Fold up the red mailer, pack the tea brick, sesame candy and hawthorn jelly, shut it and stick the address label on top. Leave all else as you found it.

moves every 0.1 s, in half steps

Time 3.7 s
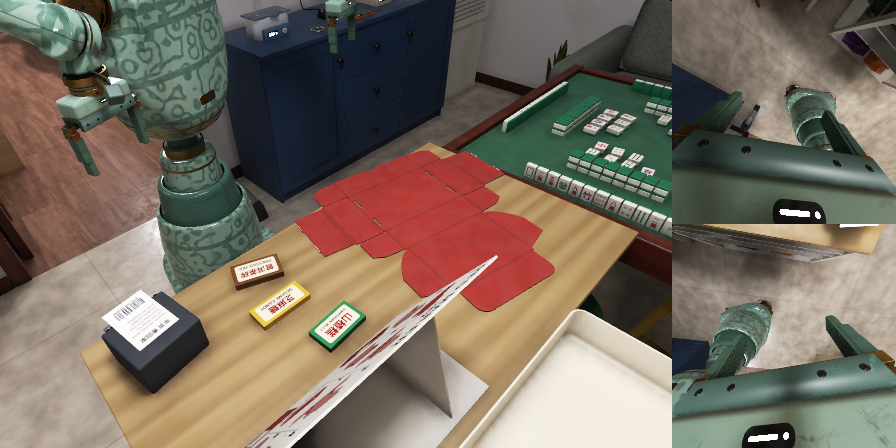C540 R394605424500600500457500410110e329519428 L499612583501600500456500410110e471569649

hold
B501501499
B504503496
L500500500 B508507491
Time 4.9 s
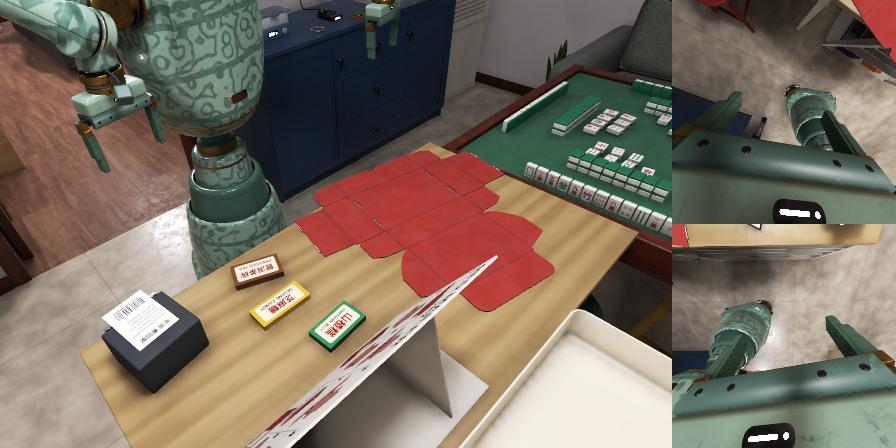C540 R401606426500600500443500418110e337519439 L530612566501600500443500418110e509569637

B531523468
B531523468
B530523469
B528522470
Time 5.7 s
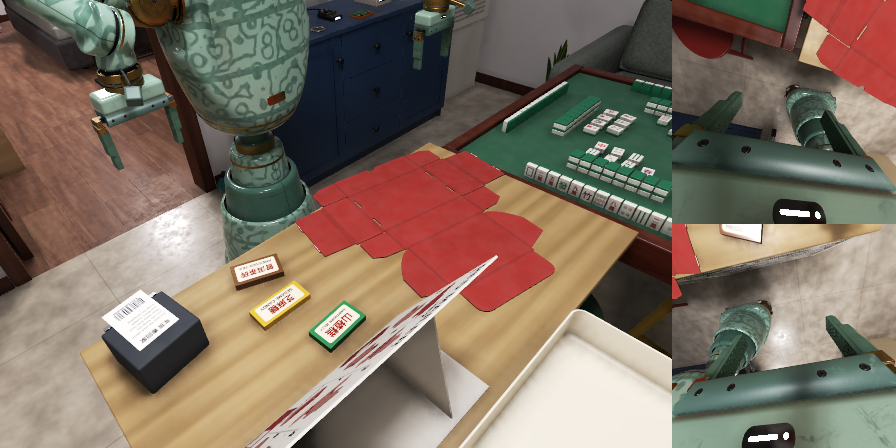C540 R408606426500600501430500429110e348519451 L560612542500600500429500429110e552569615

B514511485
B510507490
L497498501 B506504494
hold
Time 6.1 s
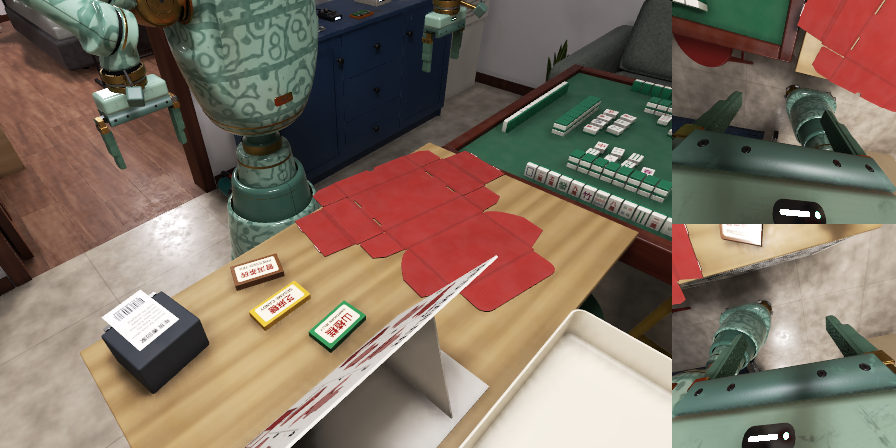C540 R409606426500600501428500431110e350519453 L564612538501600500427500431110e560569610

hold
L499508482495502496492
L501520457490506493476
L503534432487508490500
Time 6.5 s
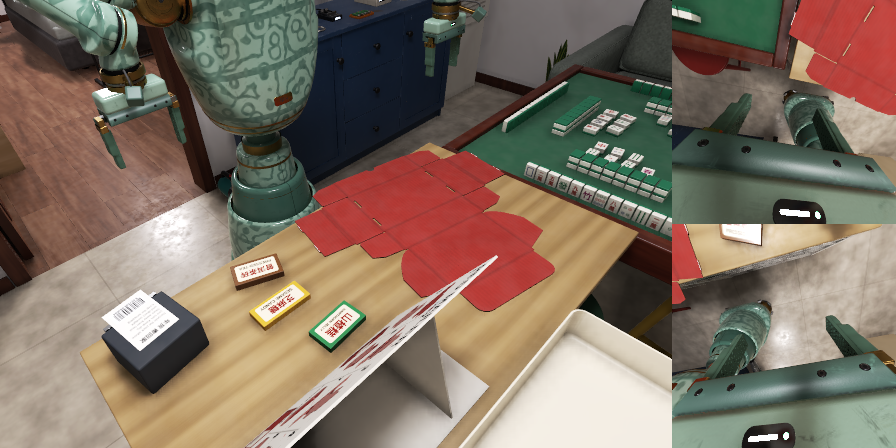C540 R409605426500600501428500431110e350519453 L564615532504600495426500433086e560572607

L505542415482510486484
L503544410480510485500
L502542408478510484484
L503544406478512484500
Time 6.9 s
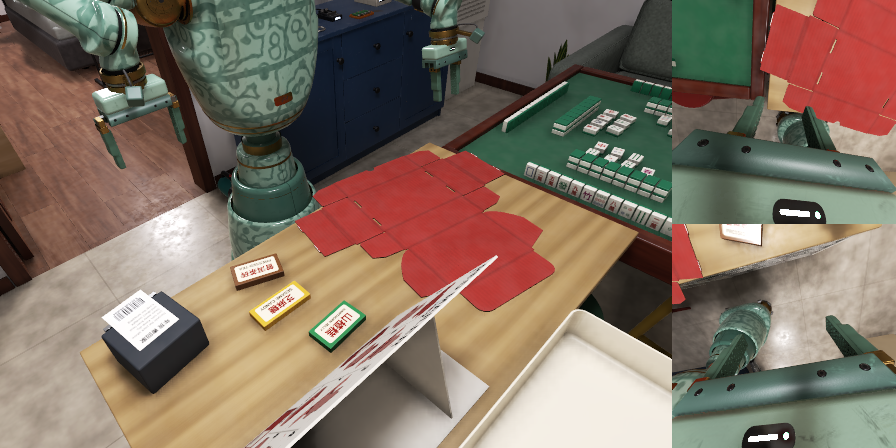C540 R409605426500600501428500431110e350519453 L565625512513597481420499439054e560583595

L502544408478512484484
L502542408478510484500
L503540410478510484492
L503532427482508486500
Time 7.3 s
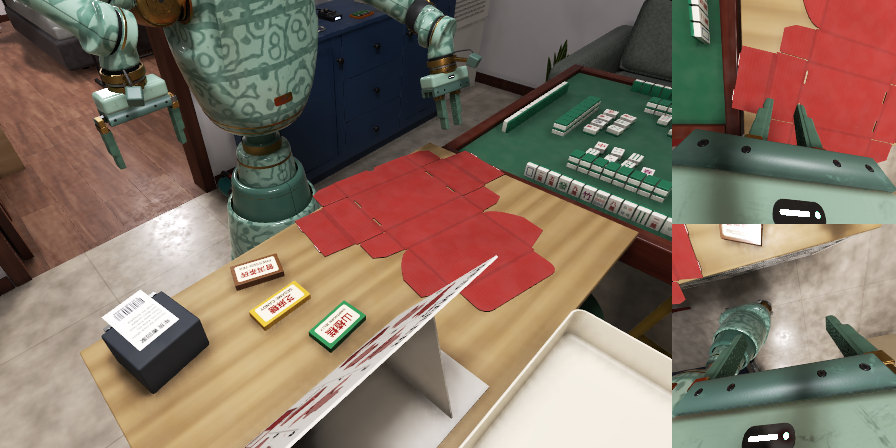C540 R409606426500600501428500431110e350519453 L565635492521591466416499446030e555595584

L502522449487506490500
L500510474
hold
L500498500
hold
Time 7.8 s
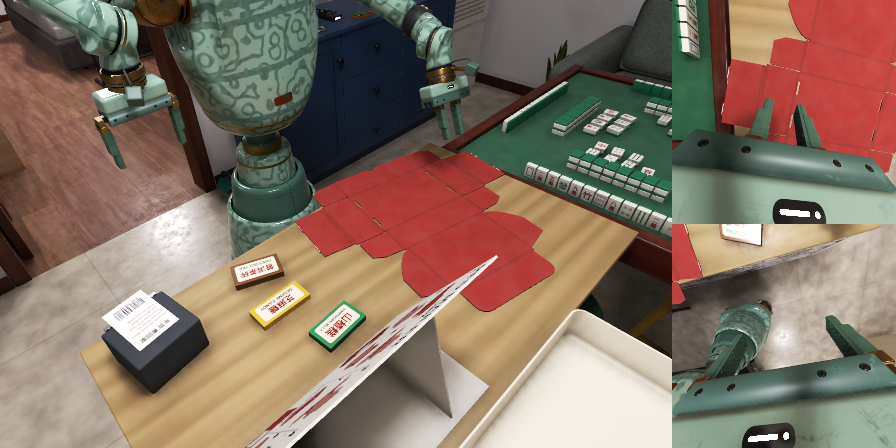C540 R409606426500600501428500431110e350519453 L566637487524589461415500448030e553598580

hold
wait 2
R505502504502504496500
R513504505504510491500
R520506509508518486500e494512498
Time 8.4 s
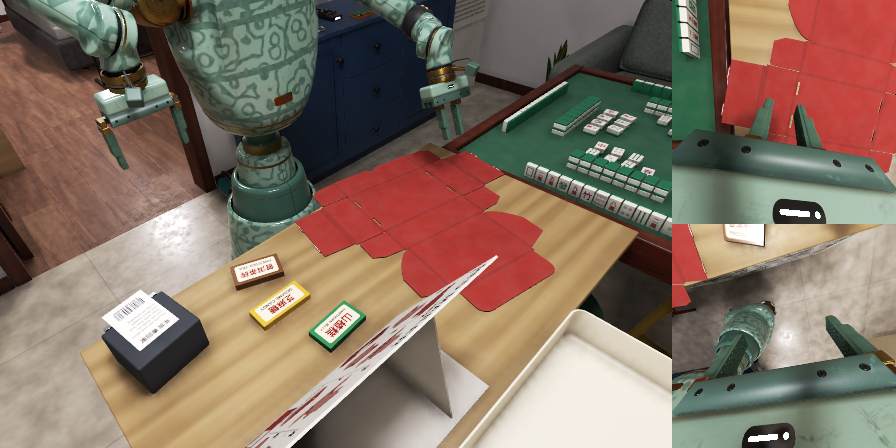C540 R411606427503600502425504434110e349520453 L566637487524589461415500448030e553598580

R529508512510524481500e493514497
R541510517515532476500e489522495
R551508517519540471500e488530493
R560506517525546467500e486538492
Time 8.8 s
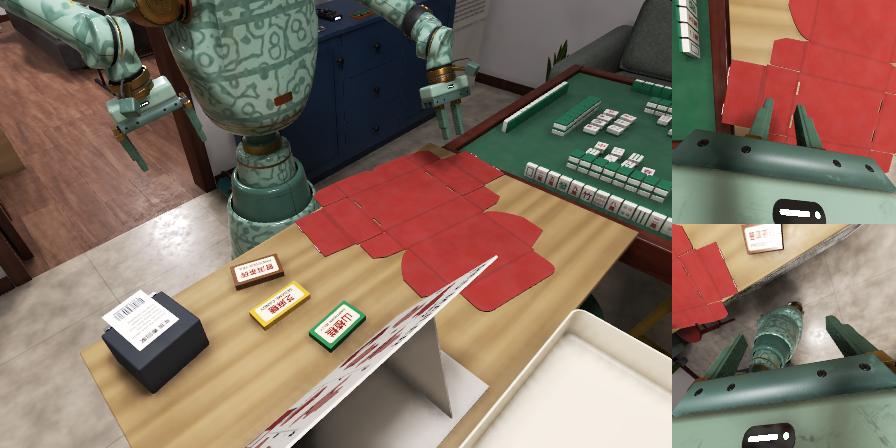C540 R420608430522597510414524455110e347525452 L566637487524589461415500448030e553598580

R569500516530554465500e486542492
R576494515538560462500e487548490
R582488511545566460500e488554488
R585480504554570460500e490556487
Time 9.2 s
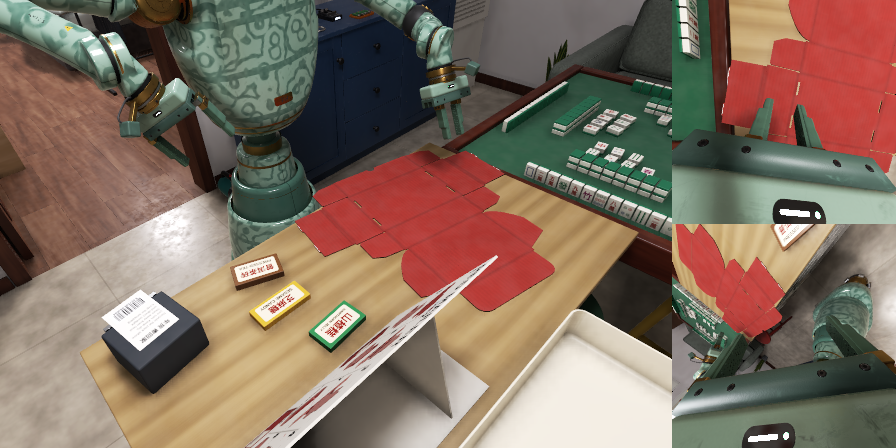C540 R436607433554582518416554508110e344535449 L566637487524589461415500448030e553598580

R588474498563574459500e495560487
R588470487574576459500
R586468478582576461500
R580468469592576463500
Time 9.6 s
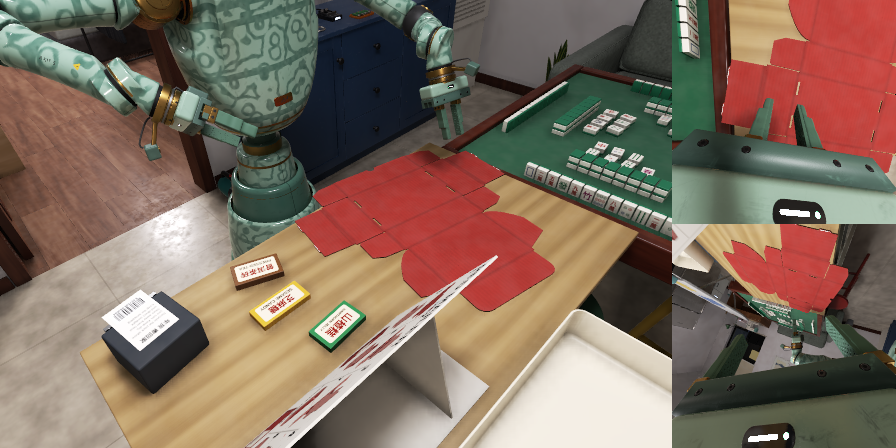C540 R456601430585551514458548577110e345549446 L566637487524589461415500448030e553598580

R573476461600574464500
R567486454605572466500
R563502453610570471500
R559518458615566475500
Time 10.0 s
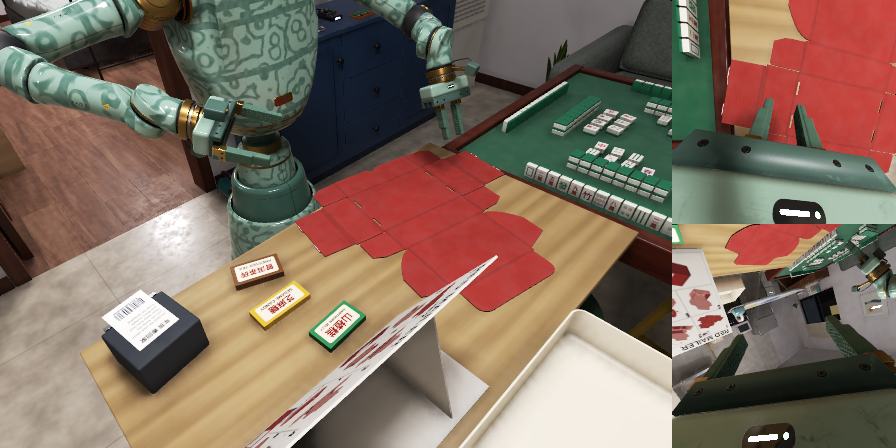C540 R471599421596525492514475596110e350565441 L566637487524589461415500448030e553598580

R554532464616562477500
R550552475616560482500e552558479
R545568491614558487500e557550478
R543572505608556491500e563546479
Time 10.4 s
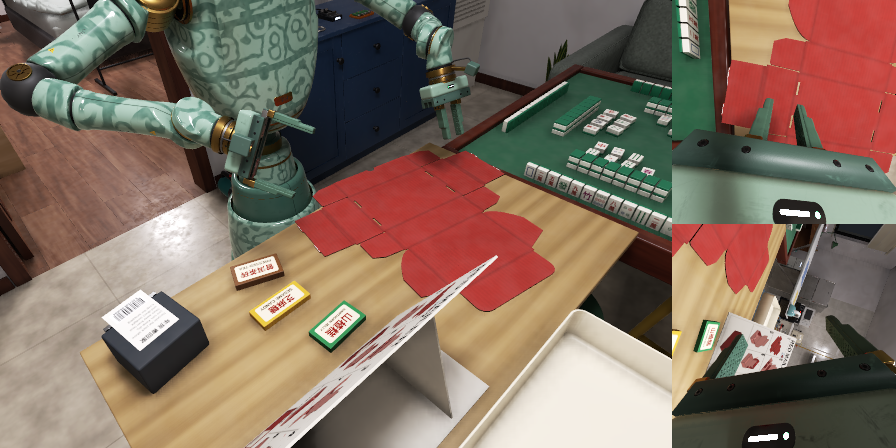C540 R482610415591529471537411528110e361577436 L566637487524589461415500448030e553598580

R543572516603552493500e567540480
R542562524596550495500e568534483
R541552532590550499500e571530487
R537546540584548503500e570524488
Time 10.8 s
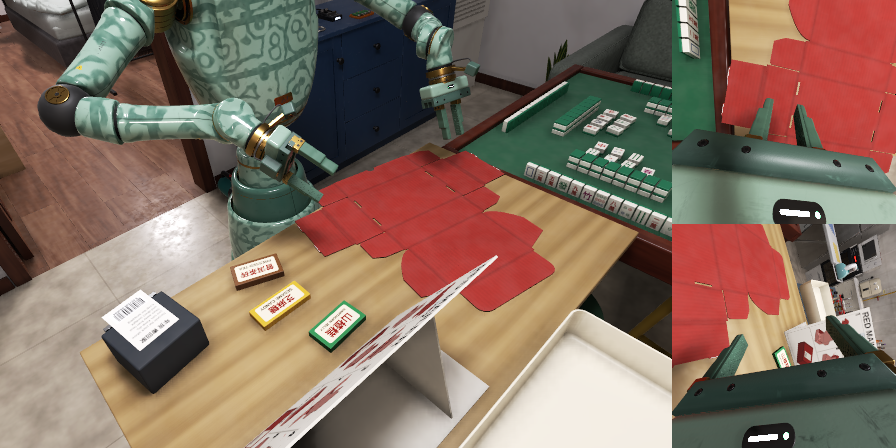C540 R491624420580550467528420447110e376586432 L566637487524589461415500448030e553598580

R534540547576544504500e569518490
R529536554567542506500e566514493
R523532558558538512500e563510494
R518526560551534513500e560508497
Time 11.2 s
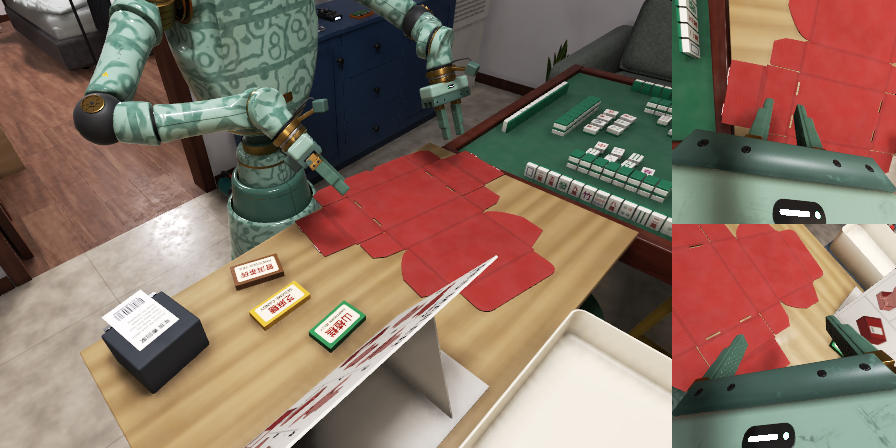C540 R498632432566570475507460408110e391589431 L566637487524589461415500448030e553598580

R513520557544532514500e555504497
R509514551538528514500e550502499
R506512548531524513500e545500502
R504508543525520513500
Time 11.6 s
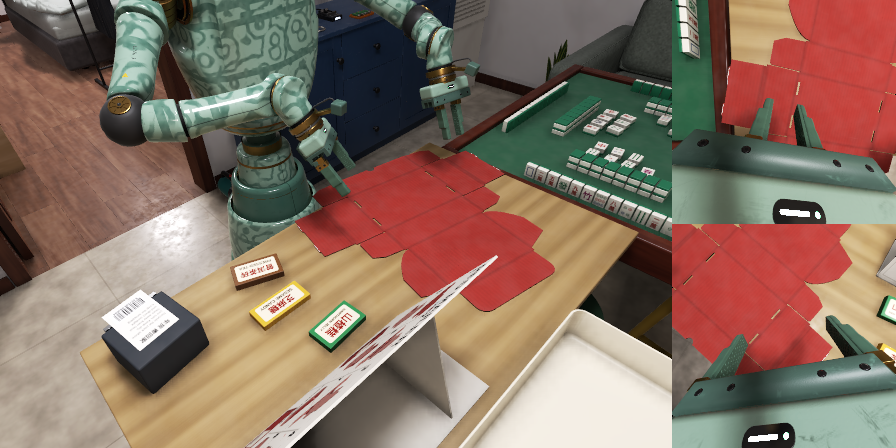C540 R500636444554583484488489401110e402590431 L566637487524589461415500448030e553598580

R502504536519516512500
R501504529515514511500
R500502522510510507500
R498500514507506505500
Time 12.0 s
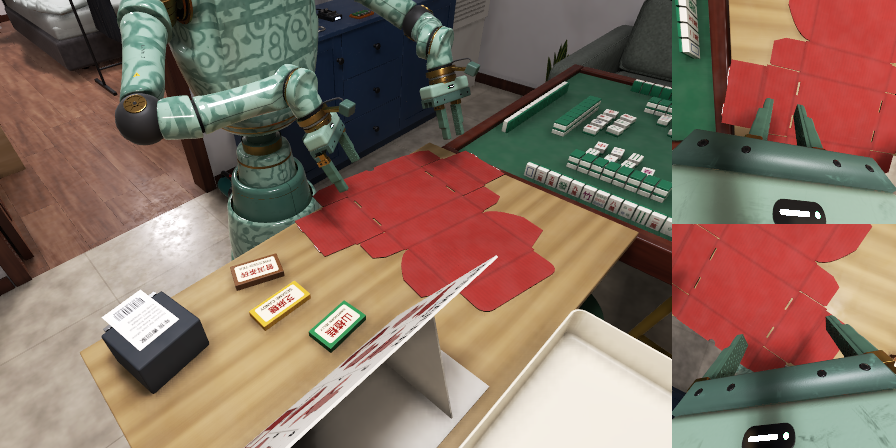C540 R501637450546588489478499403110e408590431 L566637487524589461415500448030e553598580

R499500508
hold
hold
hold
R500504500 L500504500
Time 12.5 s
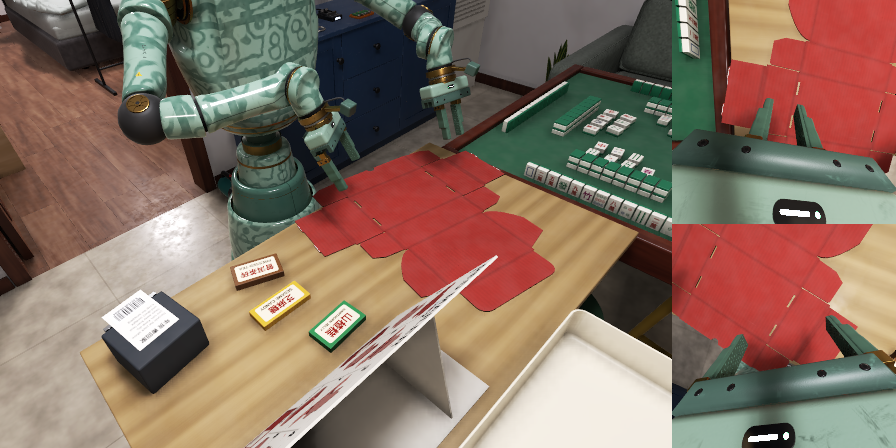C540 R501637451544589489477500403110e409590432 L566637487524589461415500448030e553598580

R500518500e503522499 L500520500e498524499
R500534500502500501500e503546497 L500536500e503542499
R500544500e503558497 L500544500e507548499
R500540500e502556496 L500538500e509544499
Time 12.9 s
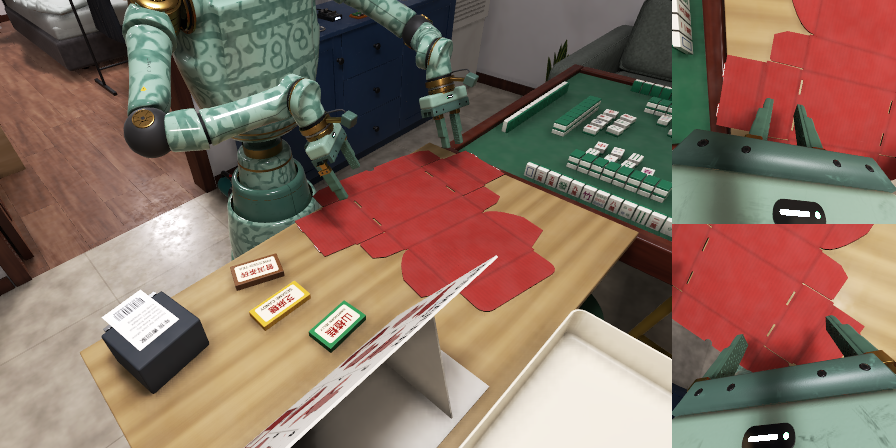C540 R501645451544589490477501403110e409599431 L566645487523589462415500448030e553605580

R499528502498500499500e502548496 L497526501e509536499
Re502528501
hold
hold
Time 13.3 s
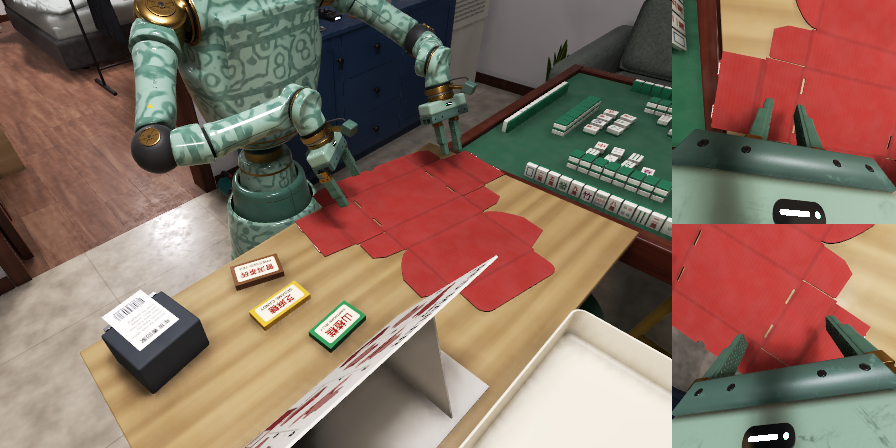C540 R501648451544589489477500403110e409605431 L566648487524589461415500448030e555610580

hold
hold
R497518501500500500460 L498520504
R497540503500498500460 L499540508
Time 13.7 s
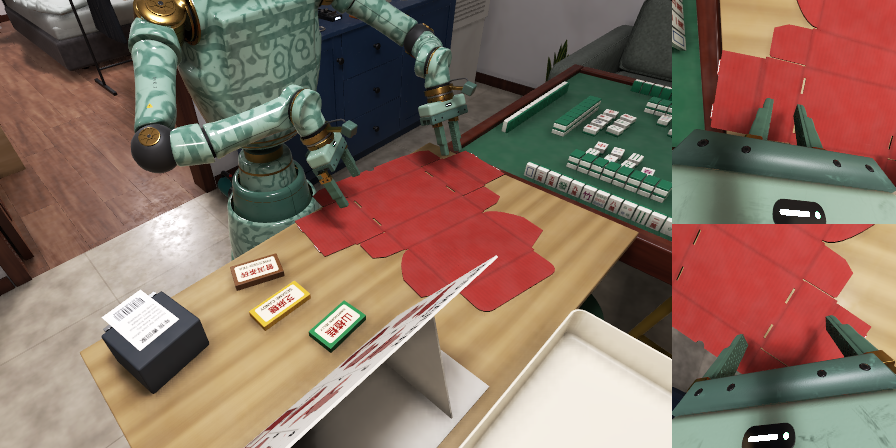C540 R501650451544589490477500403102e409606432 L566650487524589462415500448030e554611580

R496562505500498500460 L498560510
R497574503500500500460 L497572507
R497562503500500500468 L498560506
R498536499 L497536503498498499500
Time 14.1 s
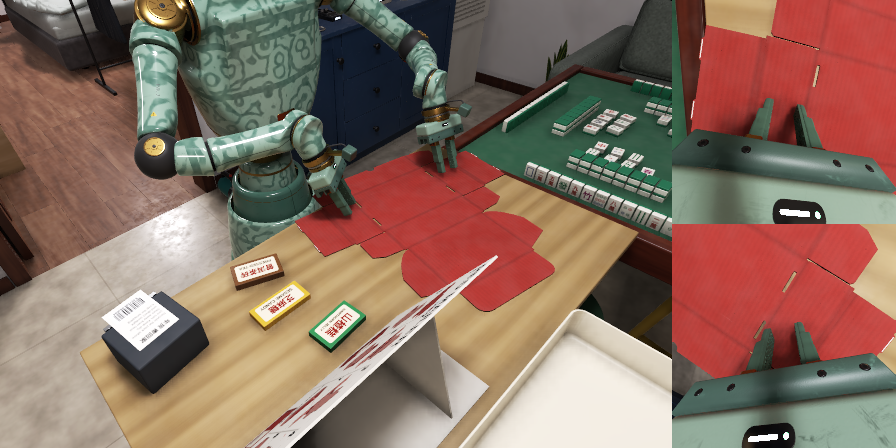C540 R500664452544589490477500403030e407612435 L565664489523589462415500448030e551615582

R492514492498494499500 L485516505498494499500
R488508482498488499500 L467512506502488501500
R481510468499482502500 L446512510504482502500
R474510459501476503500 L431512514501476503500
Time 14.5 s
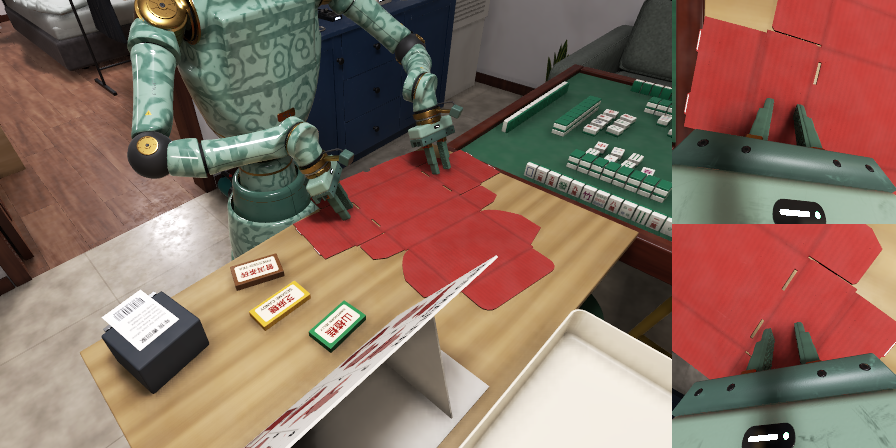C540 R498665449546589494486500401030e403611434 L560664490529588463420501440029e548618582

R472510453499474502500 L425512514501474503500
R474510454499474502500 L427512513503476503500
R477510462499480502500 L439512511503480503500
R482510471499486502500 L455512509503484503500
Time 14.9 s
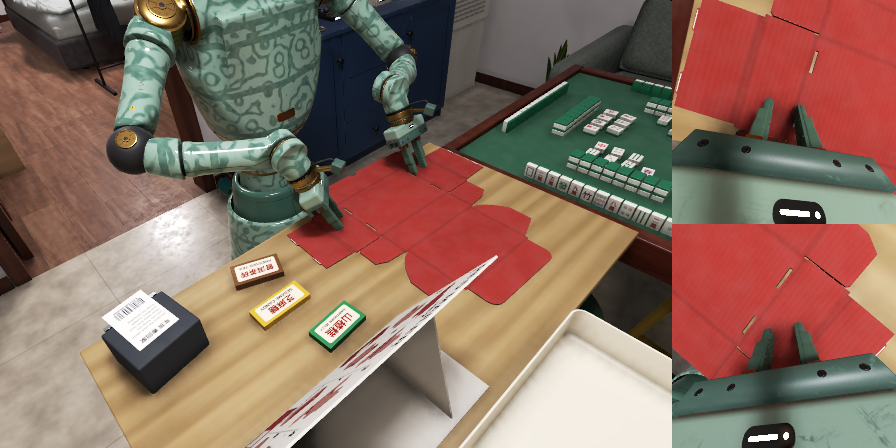C540 R493665441547588502505500400030e397606431 L546664493535588468432500426030e542625580

R488508482 L474512506
hold
L493512501
hold
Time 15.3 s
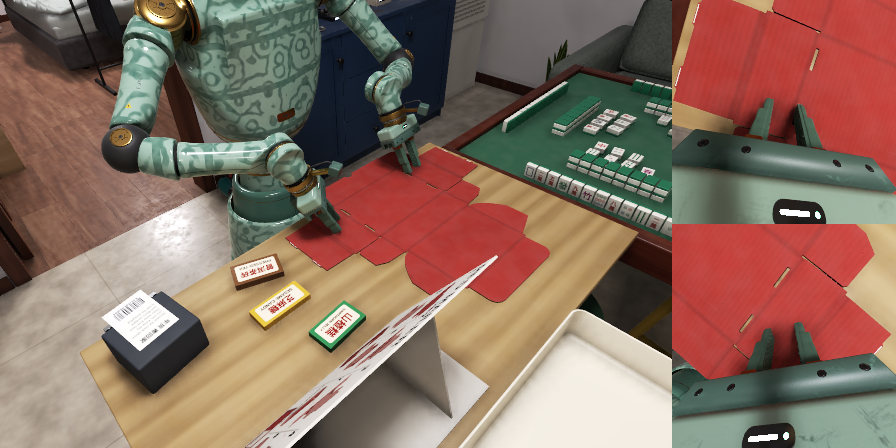C540 R492665440547588504508500400030e396605431 L544664493536588470435500424030e540626580

R496506494 L493508501
R498492495 L495496502
R502478496498498504513 L490482502503500503500
R524472506499484502500 L465476511506502507500
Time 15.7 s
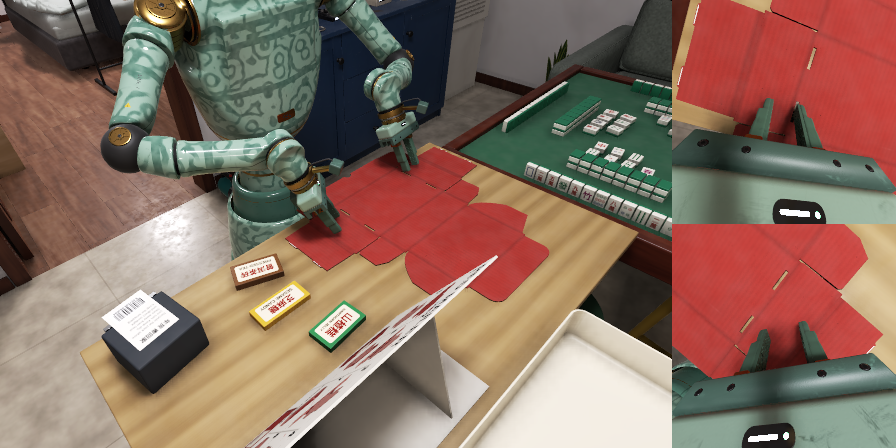C540 R493662439545589505510500401043e396604430 L541662494534589471435500424030e540627579

R543478512499472502515 L432484521511506511500e490508487
R553484514499466502500 L420490525512508514500
R555486513499464502510 L418492524513508514500
R557490513499466502500 L416492525514506513500
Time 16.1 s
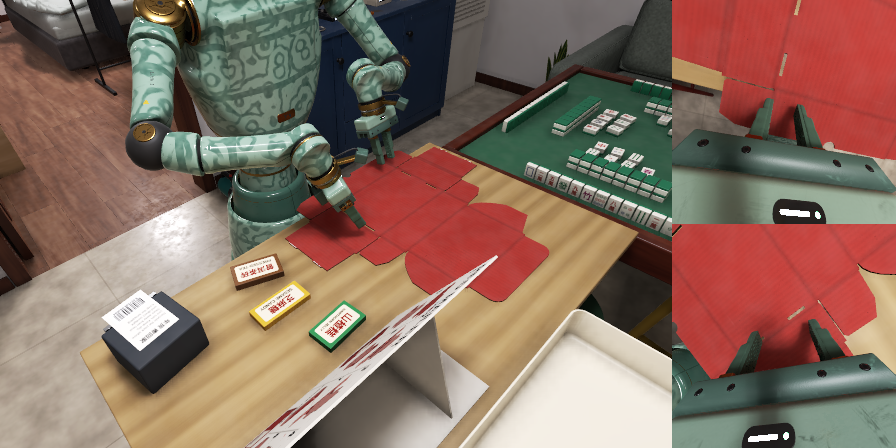C540 R505659442541590516536500407066e408603429 L524660499524594478431500428030e537629576

R561494515499466502504 L417492528514506513500
R565502515497466501500 L417496526512506512500e488506477
R570510514497466501500 L424506525511506511500e501494477
R574516516499466502500 L448534515503504503500e488508503
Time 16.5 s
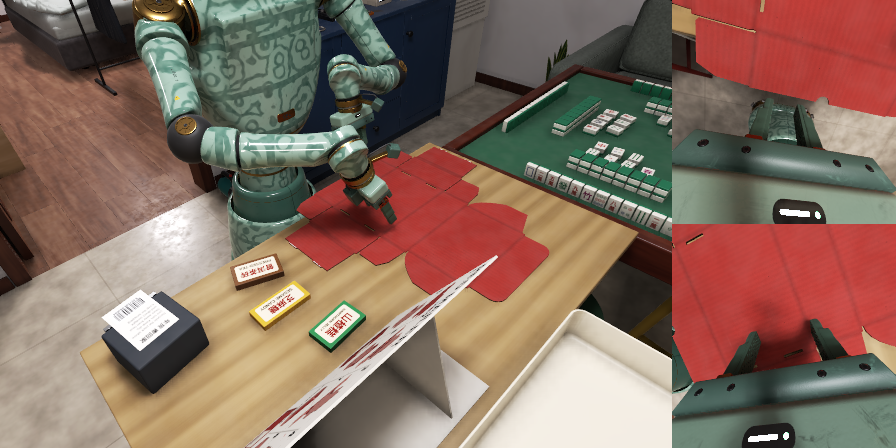C540 R520660445534590526560500420070e427602434 L507660504516597484428500431030e534631571

R572520515499468502500 L477560503493502495500e473522528
R545520511498482499500 L497566492487502490500e482518533
R514520504 L511556483483502484500e497504527
R499520497498500499500 L522532474480500481500
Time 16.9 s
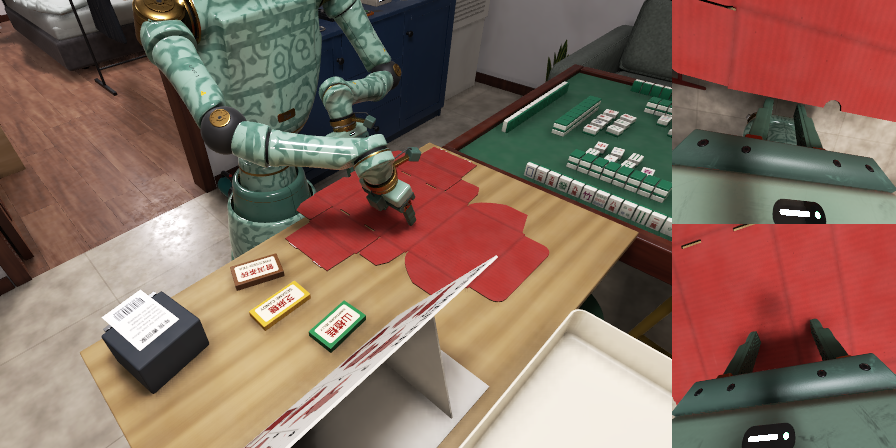C540 R528665447531591529569500427070e441603441 L507673501525593474427501432030e530634577

R498518499 L525508472479500483500
R499514502 L518482484485502489500
L506460496
L504446495
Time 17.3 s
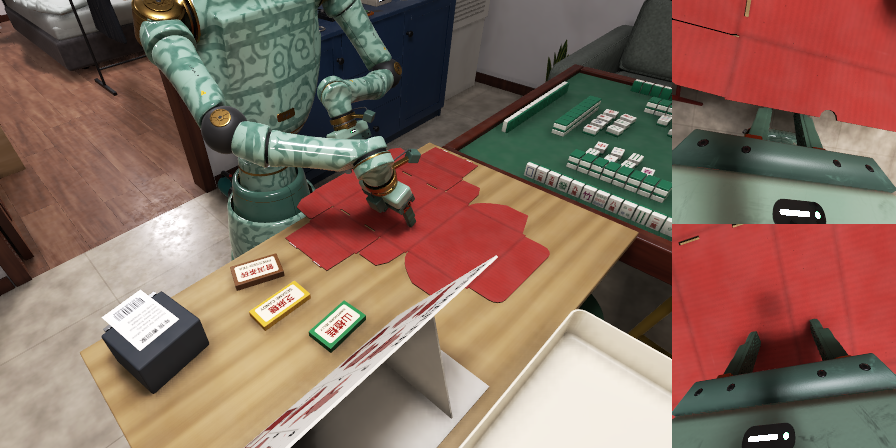C540 R528665446531591529569500427070e441603442 L510668499531589467427500432030e531633578

L506444492
L513444486
L522448479502500501500e501496466
L528454470506500502500e506490459
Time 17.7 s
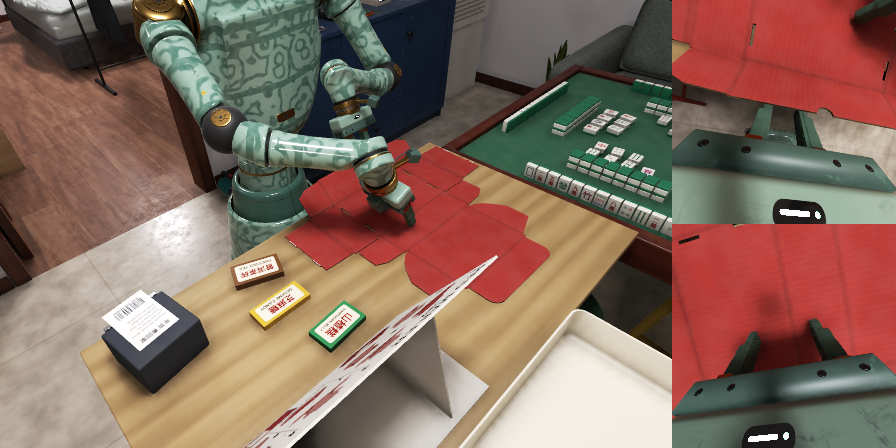C540 R528665446530590530569501427070e441603442 L513657496530590468427500432030e530633573

L535464463507498505500e510486456
L537474459507500505500
L539484458507500505500
L539496458506498507500
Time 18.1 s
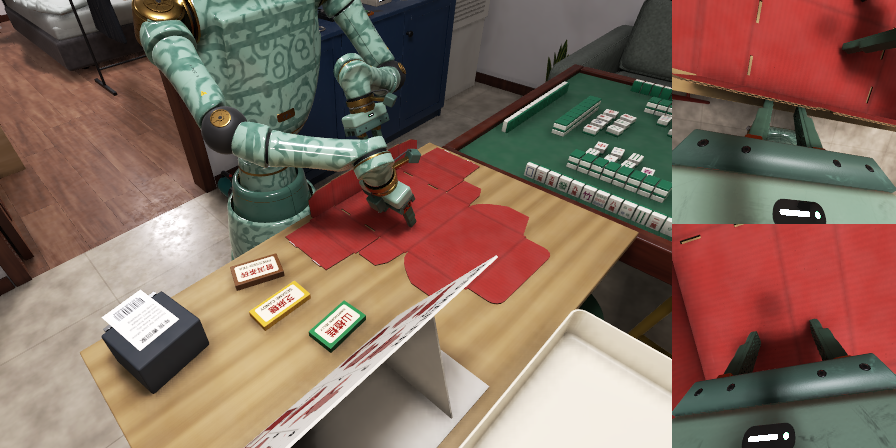C540 R528665446531590529568500427070e441603442 L520653487525593473427500432030e533630565

L538504462504500506500
L534510466
L529516473500500500500
L522518479
